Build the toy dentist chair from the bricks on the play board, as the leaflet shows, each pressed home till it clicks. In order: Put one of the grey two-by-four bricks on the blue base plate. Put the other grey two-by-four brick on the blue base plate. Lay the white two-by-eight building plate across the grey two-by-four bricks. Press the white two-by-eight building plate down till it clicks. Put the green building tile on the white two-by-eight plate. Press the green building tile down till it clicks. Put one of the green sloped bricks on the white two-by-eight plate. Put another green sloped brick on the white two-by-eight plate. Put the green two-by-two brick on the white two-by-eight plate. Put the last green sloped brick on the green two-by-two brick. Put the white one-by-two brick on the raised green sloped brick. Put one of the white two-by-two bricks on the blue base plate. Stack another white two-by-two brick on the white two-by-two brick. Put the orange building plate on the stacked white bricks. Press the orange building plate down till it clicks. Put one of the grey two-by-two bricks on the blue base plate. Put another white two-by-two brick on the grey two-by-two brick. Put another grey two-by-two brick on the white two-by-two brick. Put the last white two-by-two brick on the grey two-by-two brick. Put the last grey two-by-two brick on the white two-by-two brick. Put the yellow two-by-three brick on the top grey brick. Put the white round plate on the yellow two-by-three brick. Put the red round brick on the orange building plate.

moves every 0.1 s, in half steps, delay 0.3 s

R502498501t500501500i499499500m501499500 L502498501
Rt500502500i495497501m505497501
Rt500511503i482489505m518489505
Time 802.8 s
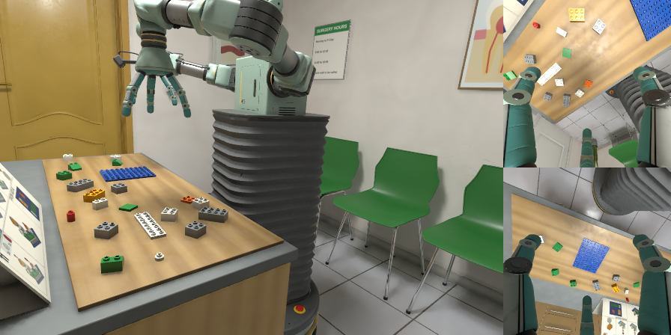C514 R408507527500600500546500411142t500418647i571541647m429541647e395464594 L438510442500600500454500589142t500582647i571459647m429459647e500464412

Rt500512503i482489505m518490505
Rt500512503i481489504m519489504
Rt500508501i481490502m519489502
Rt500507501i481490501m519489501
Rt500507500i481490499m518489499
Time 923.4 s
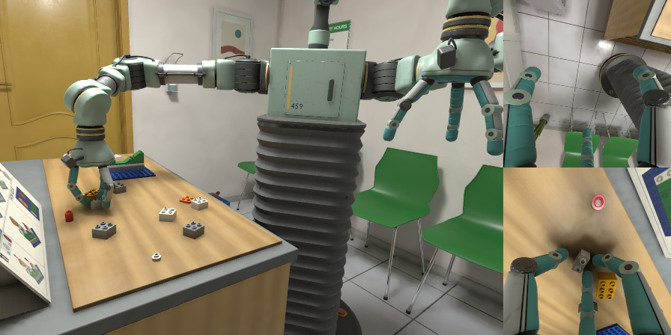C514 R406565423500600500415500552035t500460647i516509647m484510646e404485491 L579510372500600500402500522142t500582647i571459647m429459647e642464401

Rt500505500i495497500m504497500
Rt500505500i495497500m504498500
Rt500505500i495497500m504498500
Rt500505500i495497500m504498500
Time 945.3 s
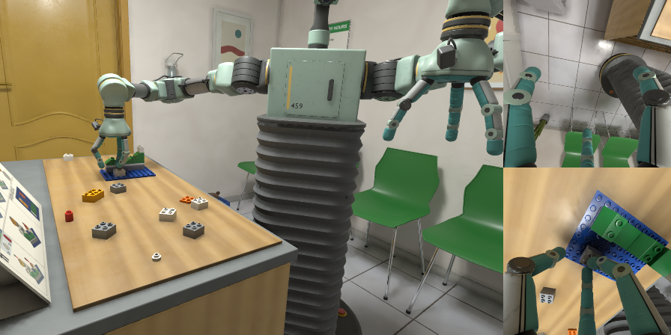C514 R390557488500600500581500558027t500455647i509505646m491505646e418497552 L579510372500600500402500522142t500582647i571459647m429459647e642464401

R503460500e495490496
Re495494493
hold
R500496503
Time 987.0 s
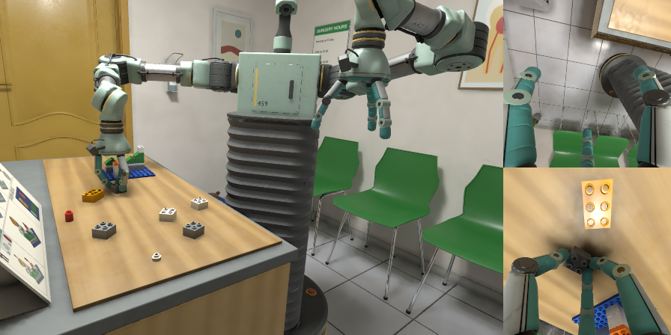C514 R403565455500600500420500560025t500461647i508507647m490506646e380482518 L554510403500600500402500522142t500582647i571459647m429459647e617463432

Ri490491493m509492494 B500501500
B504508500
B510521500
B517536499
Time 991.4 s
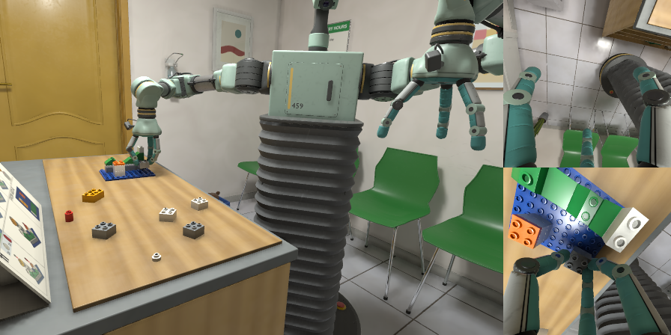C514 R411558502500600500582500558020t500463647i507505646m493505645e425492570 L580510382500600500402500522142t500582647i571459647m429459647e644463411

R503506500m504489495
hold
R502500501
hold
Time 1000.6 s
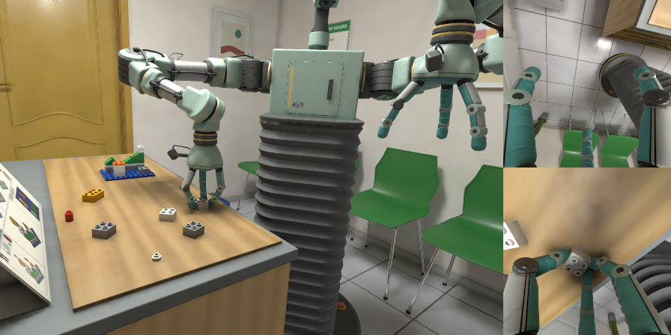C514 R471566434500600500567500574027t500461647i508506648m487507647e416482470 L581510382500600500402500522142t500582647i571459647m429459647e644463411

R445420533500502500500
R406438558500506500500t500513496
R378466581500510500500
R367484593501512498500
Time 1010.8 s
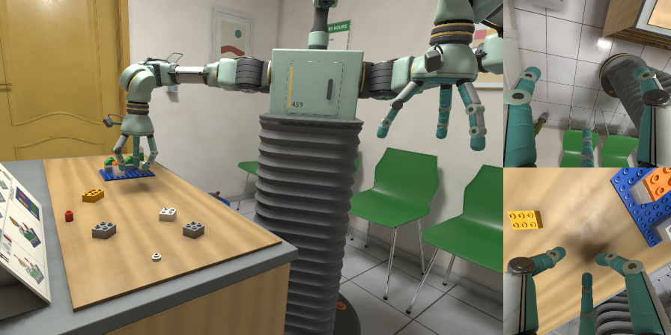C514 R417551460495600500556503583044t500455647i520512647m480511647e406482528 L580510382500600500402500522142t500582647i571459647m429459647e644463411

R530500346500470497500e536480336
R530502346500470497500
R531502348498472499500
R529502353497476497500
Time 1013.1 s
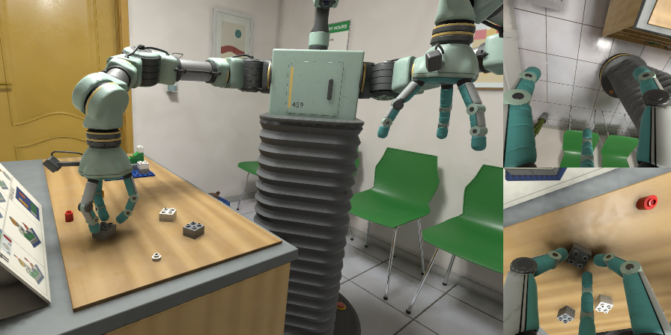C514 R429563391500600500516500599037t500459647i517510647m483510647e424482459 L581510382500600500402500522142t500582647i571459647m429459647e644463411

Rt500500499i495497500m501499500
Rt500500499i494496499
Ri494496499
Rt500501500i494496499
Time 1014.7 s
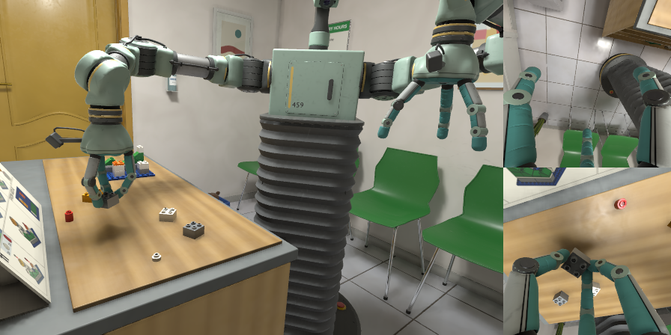C514 R427550399500600500513501599020t500462647i504506646m492504644e419476465 L581510382500600500402500522142t500582647i571459647m429459647e644463411

R465498660500466500500
R468498660502464501500
R468498660503462500500
R467498658503462500500
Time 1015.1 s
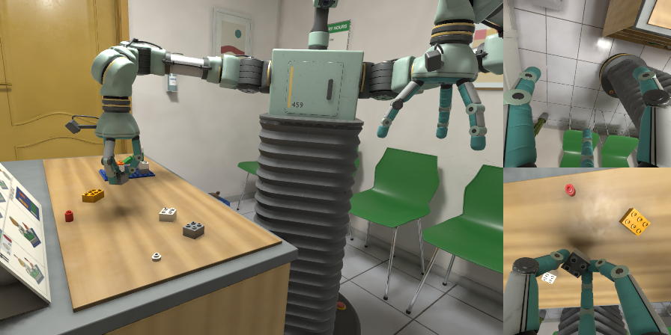C514 R421548426500600499496501600020t500462647i504506646m492504644e408474490 L580510382500600500402500522142t500582647i571459647m429459647e644463411

R467498658501462498500
R467496658500462500500
R467496658500462500500e542558658
R467496658502466501500e554552649
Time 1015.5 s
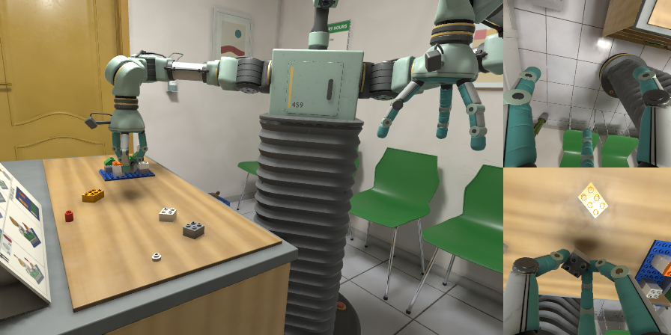C514 R415548453500600500473500596020t500462647i504506646m492504644e405479519 L580510382500600500402500522142t500582647i571459647m429459647e644463411

R469498652503470500500e561538640
R472498642503474500500e562516620
R477500618503480500500e555504597
R482500591502486501500e546500571
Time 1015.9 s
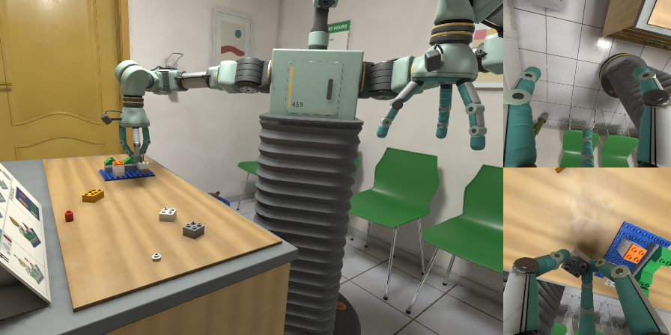C514 R409548480500600499453501589020t500462647i504506646m492504644e412489548 L580510383500600500402500522142t500582647i571459647m429459647e644463411

R488504562500492500500
R493508541500494500500
R496512520
R500514510
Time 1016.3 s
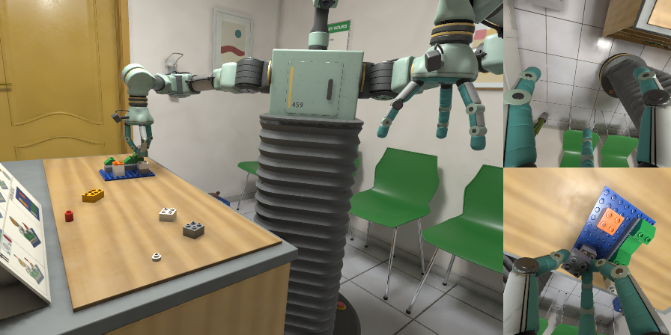C514 R405548500500600500444500583020t500462647i504506646m492504644e422491567 L581510383500600500402500522142t500582647i571459647m429459647e644463411

R500514503
R502510501
R502506501
hold
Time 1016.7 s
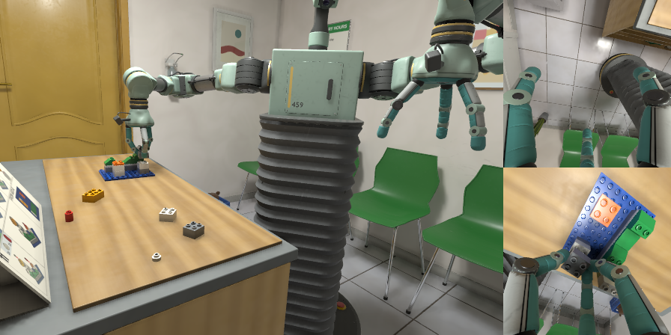C514 R404551504501600500442500581020t500462647i504506646m492504644e425491571 L580510382500600500402500522142t500582647i571459647m429459647e644463411

hold
hold
hold
hold
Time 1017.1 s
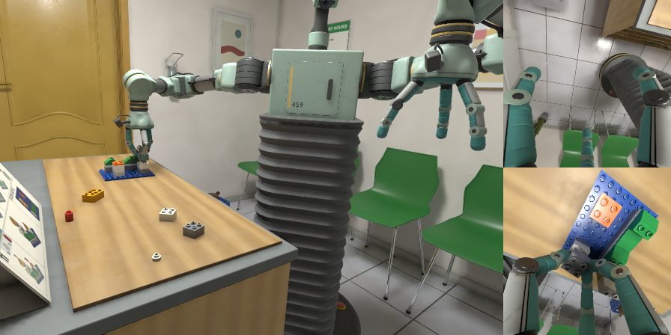C514 R404552504501600500442500582020t500462647i504506646m492504644e426492571 L580510382500600500402500522142t500582647i571459647m429459647e644463411

R504498501
hold
hold
R503496500i491491493
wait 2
R498500499492486501500
R494502498483472502500e517520517
R494502498484474500500
R497500500
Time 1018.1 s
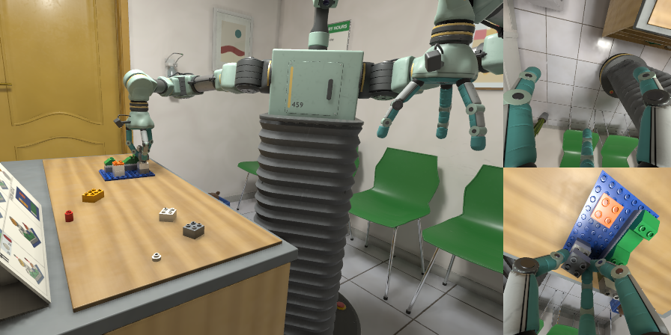C514 R404552504501600500442500581020t500462647i504506646m492504644e425492571 L580510382500600500402500522142t500582647i571459647m429459647e644463411

R502502501497496500500
R502502501
R502504501
R502504501
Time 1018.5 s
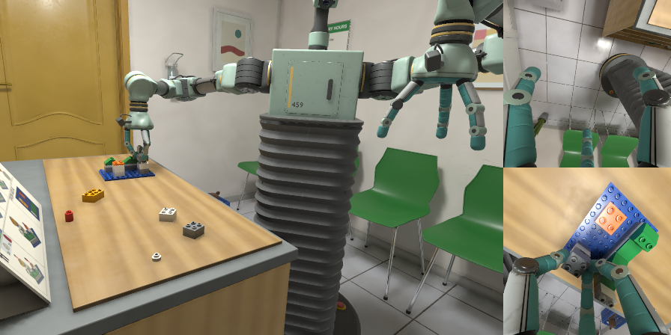C514 R403553503501600492432506573020t500462647i504506646m492504644e428494573 L580510383500600500402500522142t500582647i571459647m429459647e644463411

hold
R502500501
R502500501
hold
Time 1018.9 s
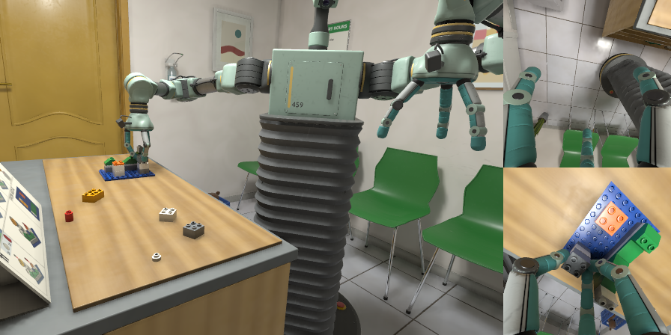C514 R403554503501600492432506573020t500462647i504506646m492505644e428495573 L580510382500600500402500522142t500582647i571459647m429459647e644463411

hold
Rt500516495i488490491m513493492
R502502501t500525491i479484482m522487483
R502504501t500531487i473481474m528484476
R500508503i473480474
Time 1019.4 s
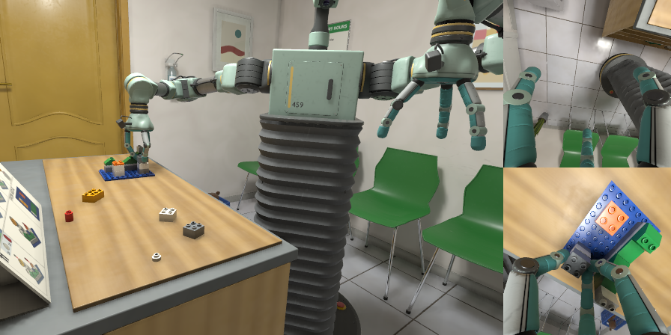C514 R403554503501600492432506573020t500462647i504506645m492504644e428495573 L581510382500600500402500522142t500582647i571459647m429459647e644463411

R500512503i472480472
R499516504
R501520506
R499522507
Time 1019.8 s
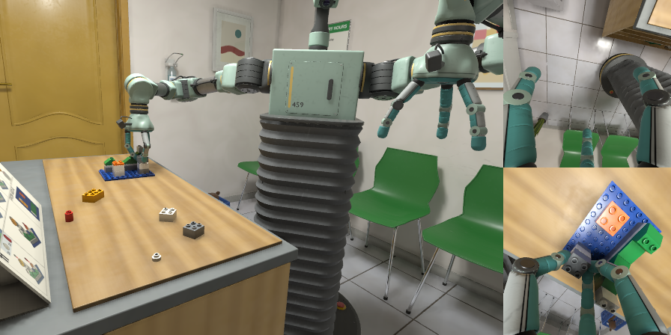C514 R403555503501600492432506573018t500464646i503506645m493505644e428495573 L581510382500600500402500522142t500582647i571459647m429459647e644463411

Rt500529489
R498518506
R499508504
R500498503
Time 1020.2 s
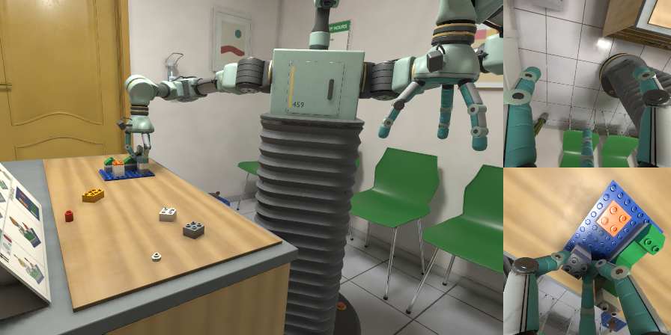C514 R403556503501600491432507573018t500464645i503506645m493505644e428496574 L581510382500600500402500522142t500582647i571459647m429459647e644463411

R500496503
R500496503
hold
hold
hold
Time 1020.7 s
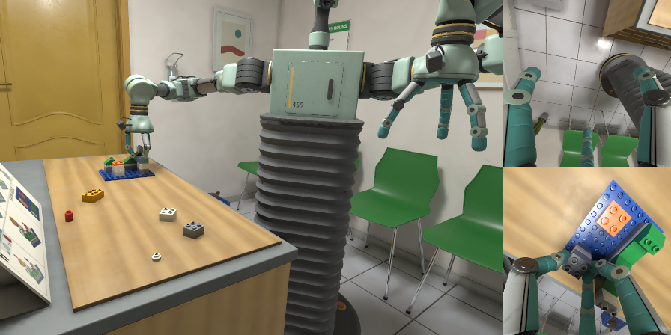C514 R403556503501600492432507573018t500464645i502506645m493505644e428495573 L581510382500600500402500522142t500582647i571459647m429459647e644463411

Rt500509497i488488489m511492493
Rt500485499i509501500m489505502
Rt500480499
Rt500479499i510502501m489506503
Rt500494500i511503501m493504502
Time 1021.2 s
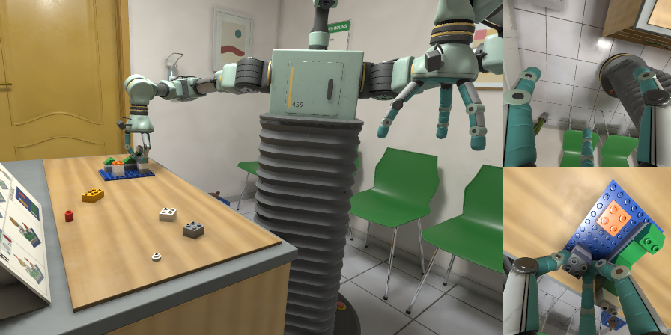C514 R403556503501600492432506573018t500464645i503506645m493505644e428495574 L580510382500600500402500522142t500582647i571459647m429459647e644463411

Rt500508501i512505502
Rt500512501
Rt500509501i504503501m499501500
hold
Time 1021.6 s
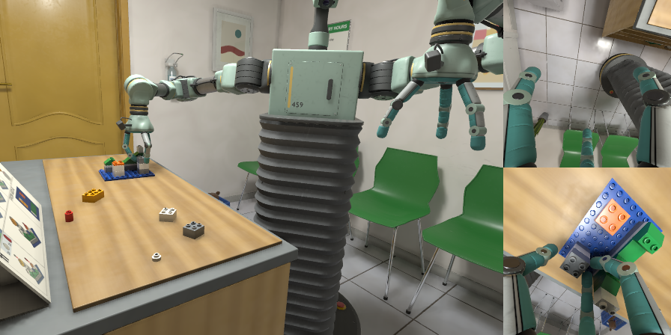C514 R403556503501600492432506573045t500443645i513507645m482510646e428495574 L580510382500600500402500522142t500582647i571459647m429459647e644463411

Rt500501501
hold
hold
R508460491e490492490
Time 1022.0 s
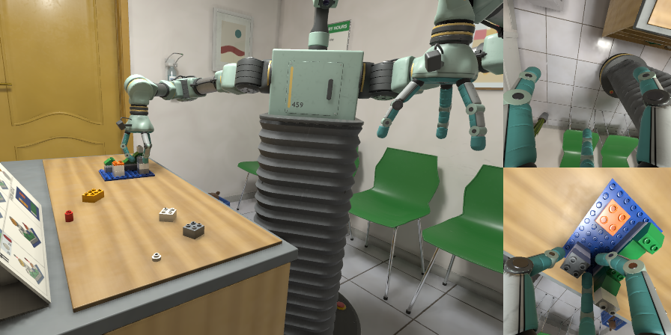C514 R403556503501600492432506573044t500455646i520512646m480511647e428495574 L580510382500600500402500522142t500582647i571459647m429459647e644463411

R519428474500502500500e479482478
R541426433500508500500e458482450
R563452397501518498500e437488413
R579482368504528498500e422494380
R584496359504534498500
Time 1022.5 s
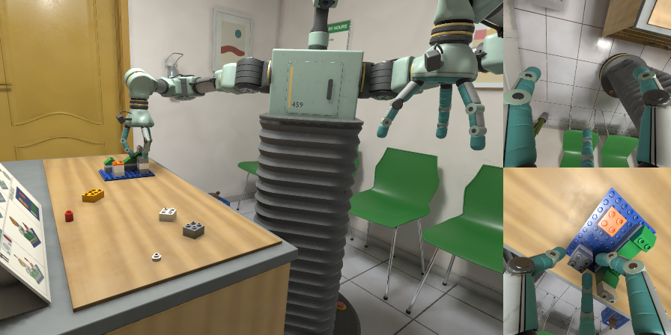C514 R405549500501600492432506573045t500455647i520512646m480511647e427494573 L580510383500600500402500522142t500582647i571459647m429459647e644463411

R585502358504538498500
R586502359504542498500
R586502359504544498500
R586504359504546498500
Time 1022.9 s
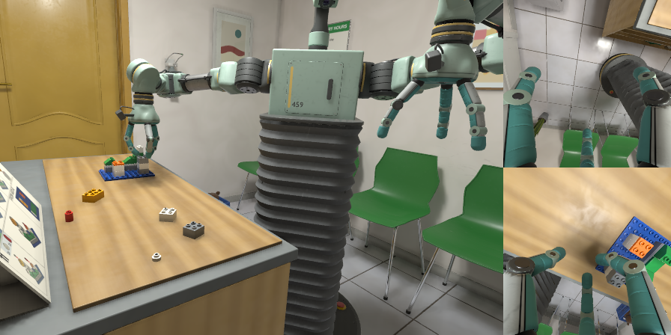C514 R417546478500600494445505583045t500455647i520512646m480511647e415492555 L580510382500600500402500522142t500582647i571459647m429459647e644463411

R586506359501546498500
R588506357501544498500
R588506357501542498500
R586506359501538498500
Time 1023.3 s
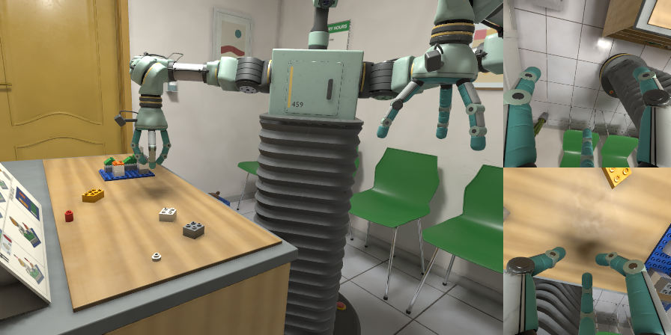C514 R431546453500600498468502595045t500455647i520512646m480511647e405479524 L580510382500600500402500522142t500582647i571459647m429459647e644463411

R580518369501532498500e555492331
R571530385500526500500e555504359
R549546421500516500500
R528552459
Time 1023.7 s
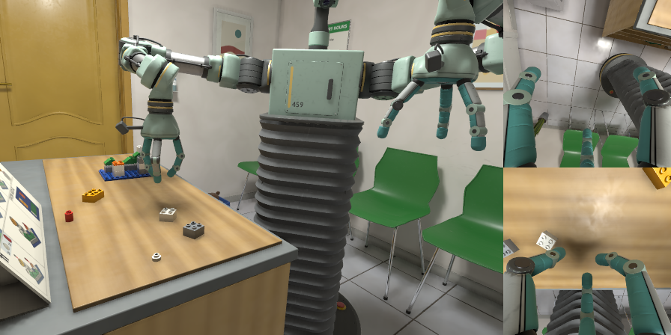C514 R446548428500600500492500600045t500455647i520512646m480511647e409471490 L580510382500600500402500522142t500582647i571459647m429459647e644463411

R510542488
R501526498
hold
hold
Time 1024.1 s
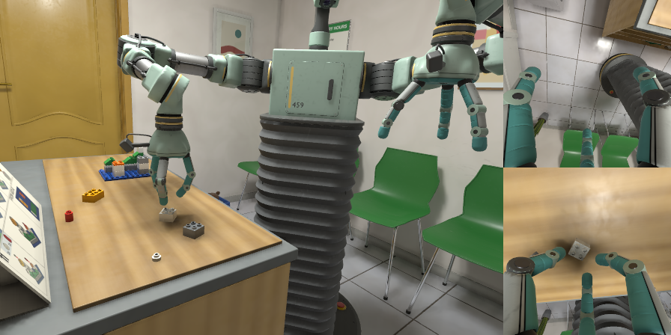C514 R454556415500600501501499600044t500455647i520512646m480511647e416473471 L581510382500600500402500522142t500582647i571459647m429459647e644463411

hold
R500526503t500504500i497498500m504498500
R500548503t500505500i496498500m504497500
R499550504t500505500m504497500
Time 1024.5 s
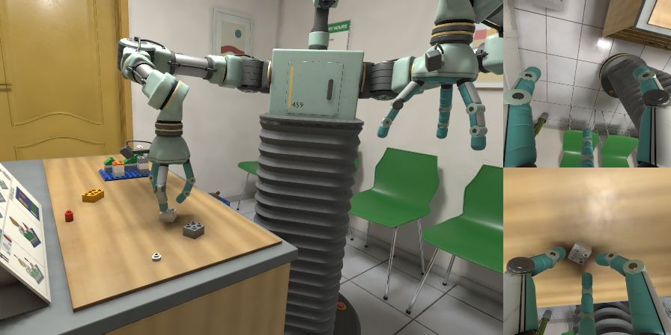C514 R454559415500600500501500600044t500455647i520512646m480511647e417475470 L581510382500600500402500522142t500582647i571459647m429459647e644463411

R499528502t500505500i496498500m505497500
Rt500505500i496498500m505498500
Rt500505500i496498500m505498500
Rt500501500i496498500m505497500
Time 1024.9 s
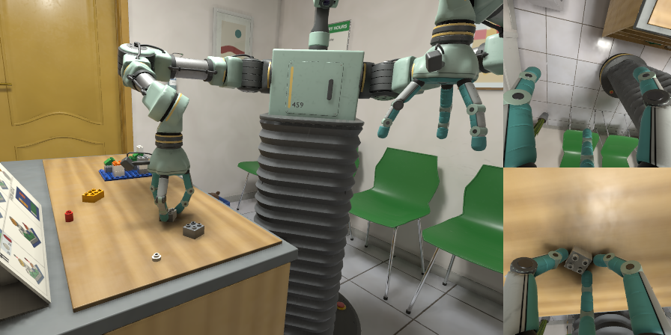C514 R454566415500600500501500600036t500460647i517510646m484509647e417479469 L581510382500600500402500522142t500582647i571459647m429459647e644463411

Rt500499500i496497500m500499500
Ri496497500
Ri496497500m499500499
Rt500504499i498498498m505497497
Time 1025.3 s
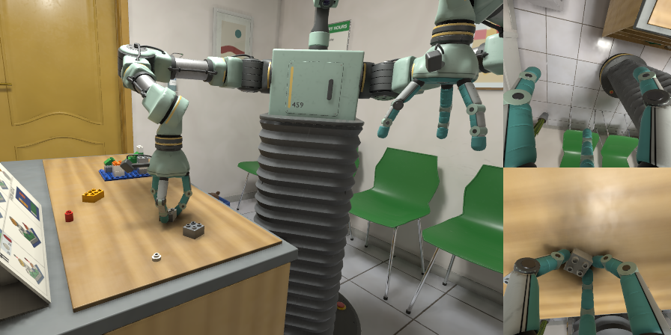C514 R454566415500600500501500600029t500462647i513508647m488508648e417480469 L581510382500600500402500522142t500582647i571459647m429459647e644463411

Rt500509498i493496495m510494495
Rt500512497i489493492m515491492
R502490501t500513497i489492493
R502458501
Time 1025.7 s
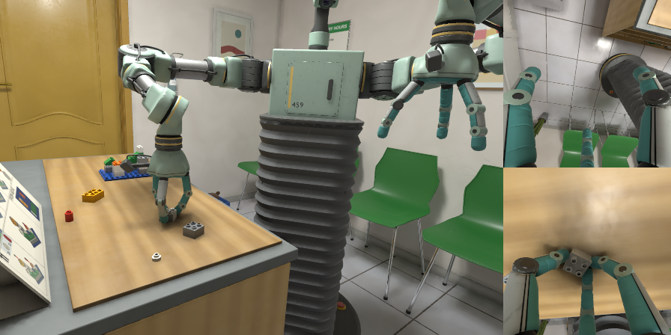C514 R454566415500600500501500600026t500462647i510506647m489507646e417480469 L581510382500600500402500522142t500582647i571459647m429459647e644463411

R498422509i492494495
R483398537500496500500
R463400571500490500500
R441428607500484500500
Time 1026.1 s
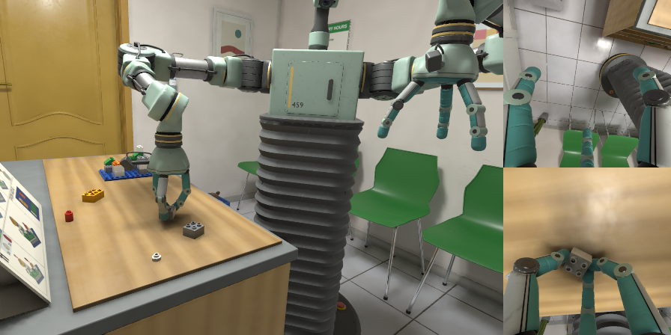C514 R454563415500600500501500600020t500463647i507505644m494506645e417479469 L581510382500600500402500522142t500582647i571459647m429459647e644463411

R429460628500478500500
R424482641503474500500
R422490643503470500500m508491494
R422490643502466501500
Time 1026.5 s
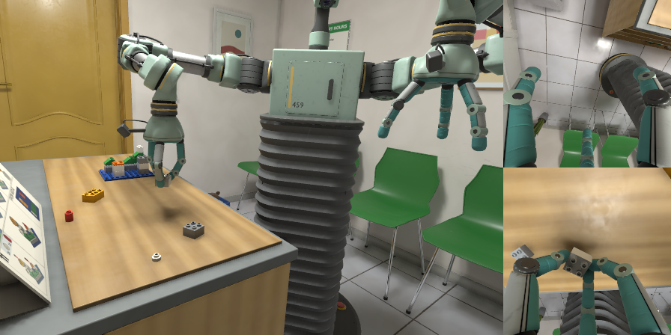C514 R447548427500600499495501600020t500463647i507506644m494506645e411471482 L581510382500600500402500522142t500582647i571459647m429459647e644463411

R422490643502464501500
R424488641502464501500
R424490641502466501500
R424488641502466501500e546576659
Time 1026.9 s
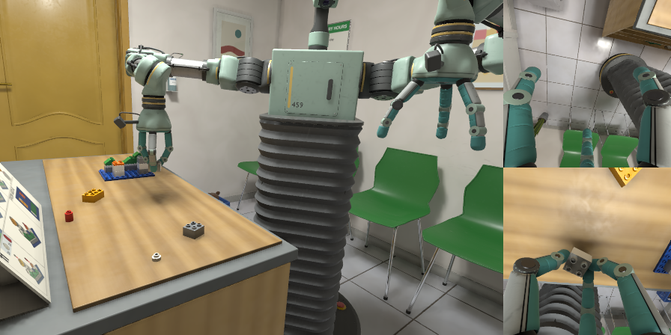C514 R433546452500600500477500597020t500463647i507506644m494506645e405475512 L580510382500600500402500522142t500582647i571459647m429459647e644463411

R422488643502468501500e558560648
R425488637503470500500e560536629
R430488631503476500500e560510610
R441490607503482503500e550498587
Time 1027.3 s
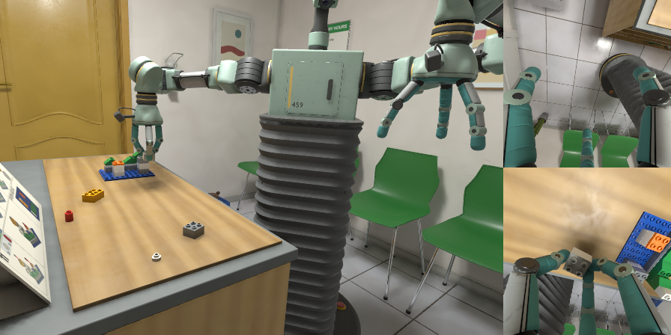C514 R420545476500600499457501590020t500463647i507506644m494506645e410488543 L580510383500600500402500522142t500582647i571459647m429459647e644463411

R453494583502488504500i493493495m508490494e539494560
R469500554502492501500
R480506538
R491512521500498500500
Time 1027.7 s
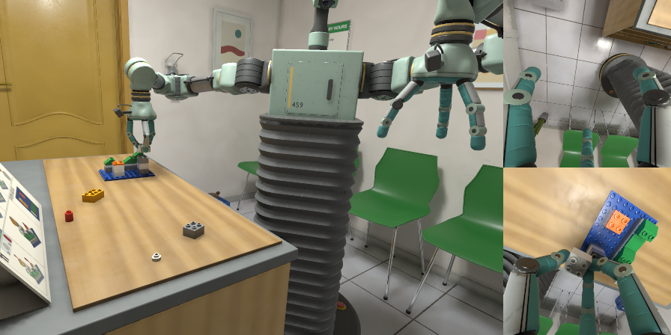C514 R408543497500600500445500584020t500463647i507505644m494506645e421493564 L580510383500600500402500522142t500582647i571459647m429459647e644463411

R497514510
R502512504
R502510501
hold
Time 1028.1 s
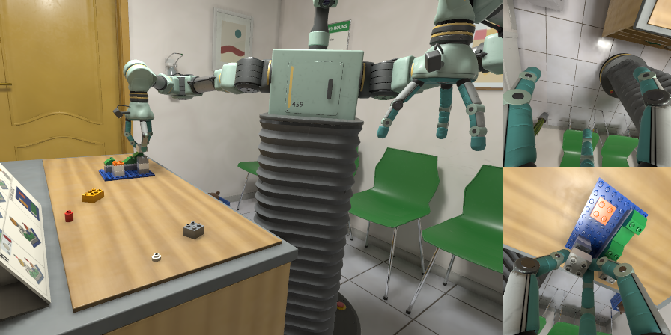C514 R404545503500600500443500582020t500463647i507505644m494505645e425493570 L580510382500600500402500522142t500582647i571459647m429459647e644463411

R503502500
hold
hold
R502498501t500513496i494493496m507490494
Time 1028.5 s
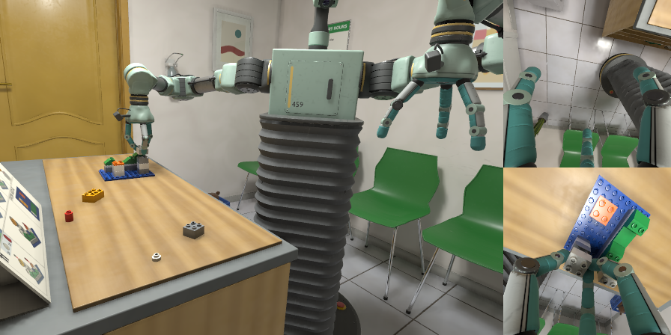C514 R404547504500600500443500582020t500463647i507505644m494505645e425494570 L580510382500600500402500522142t500582647i571459647m429459647e644463411

hold
hold
R502502504495504496500
R502508504490506490500
R502510504
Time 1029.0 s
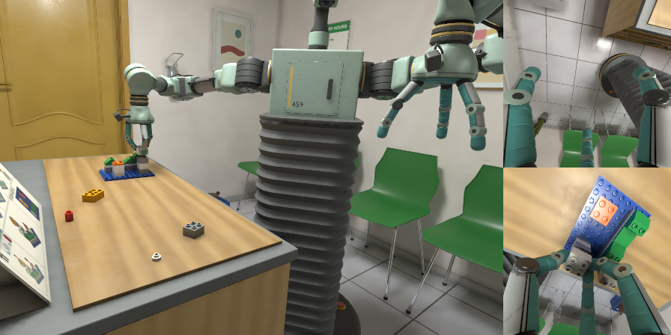C514 R404548503500600500443500582020t500463647i507505644m494505645e425494570 L580510382500600500402500522142t500582647i571459647m429459647e644463411

hold
R502504501
R502502501
R502504501m506489495
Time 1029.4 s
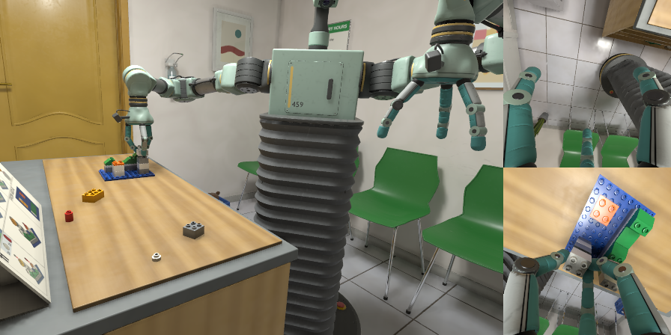C514 R404549504504600496445505584020t500462647i507505644m494505645e427496572 L580510382500600500402500522142t500582647i571459647m429459647e644463411

hold
hold
R503500503
hold
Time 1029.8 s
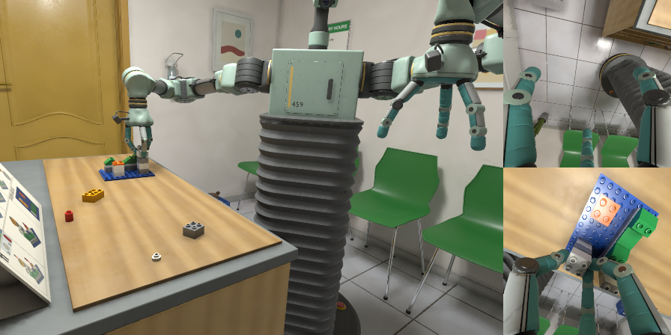C514 R404550504504600496445506584020t500462646i507505644m494505645e427496572 L580510382500600500402500522142t500582647i571459647m429459647e644463411

hold
Rt500521493i486489490m514485487
R502502501t500531487i476484479m524480476
R502506501t500532487i475483478m525479475
R503510503m525479475e501514498
R502514504500502500500i474483476m528482475e501512498
R501518506e503514500
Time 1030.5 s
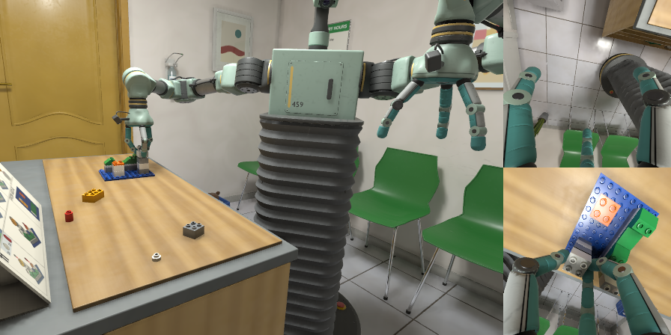C514 R404550504504600496445506584018t500463646i506504644m494505644e427496572 L580510382500600500402500522142t500582647i571459647m429459647e644463411

R501520506
R499522507t500530488
R499522507m527482475
R499518507
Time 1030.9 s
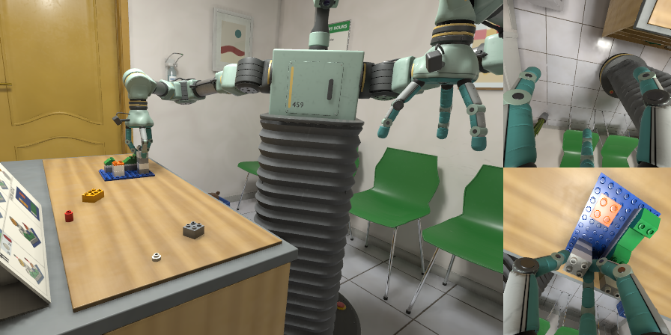C514 R404551504504600495446506584018t500464646i505505644m495505644e427498572 L581510382500600500402500522142t500582647i571459647m429459647e644463411

R499508504
R500498503
R500496503
hold
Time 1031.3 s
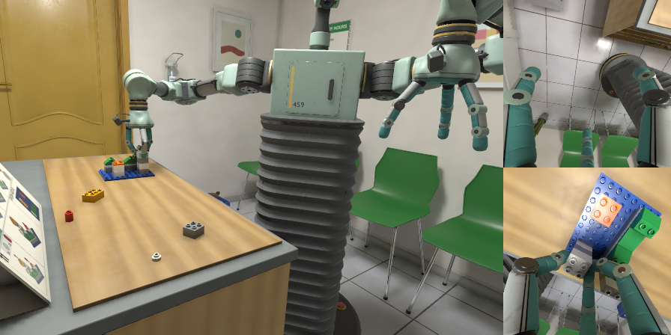C514 R404552504504600495446507584018t500464646i505505644m496506644e428498572 L581510382500600500402500522142t500582647i571459647m429459647e644463411

hold
hold
R503498503t500509497i491492493m511491491
Rt500485499i511504502m490503501
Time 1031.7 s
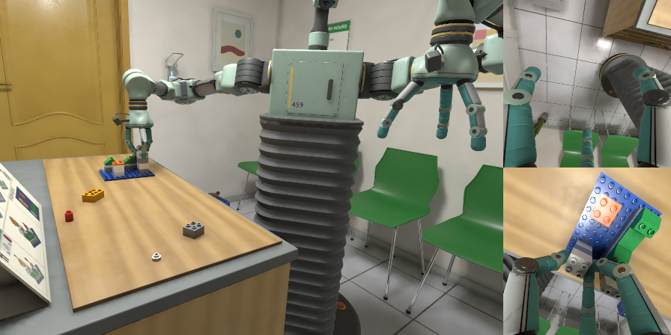C514 R404551504505600495446506584018t500464646i505505644m495506644e427498572 L580510382500600500402500522142t500582647i571459647m429459647e644463411

Rt500480499
Rt500479499i511505503m489504502
Rt500495500i509505502m488505503
Rt500507501m493504502
Rt500511502m496502501
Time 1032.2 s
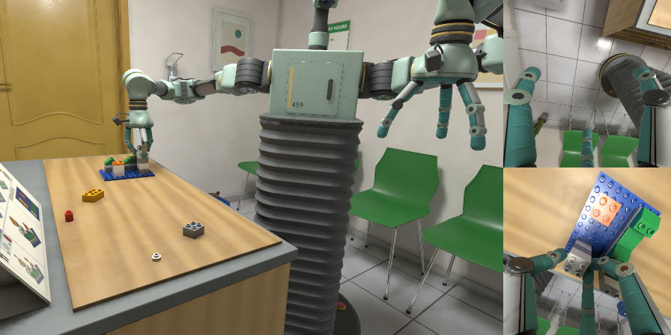C514 R404551504505600496446506584031t500453645i511507645m491507644e427497572 L580510382500600500402500522142t500582647i571459647m429459647e644463411

hold
hold
hold
Rt500501500
